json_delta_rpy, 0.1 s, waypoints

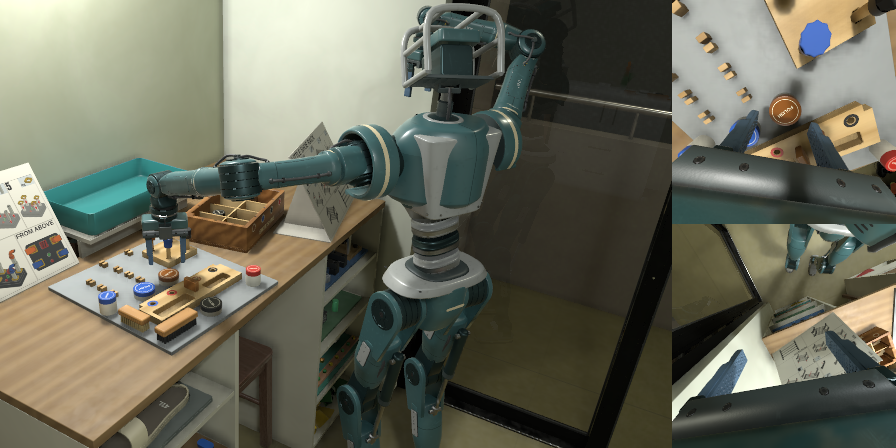R 329 -172 472, 0 1 -100, -34 94 1, 110. L 324 622 83, 0 0 -100, -29 -96 0, 69. Base. Camera -1042 1043 869, 74 -51 -43, -54 -84 7

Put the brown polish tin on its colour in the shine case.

{"left": {"position": {"x": 1.1, "y": -3.2, "z": -42.1}}, "base": {"forward": 0.1, "left": -0.2, "turn_left": 0.0}}
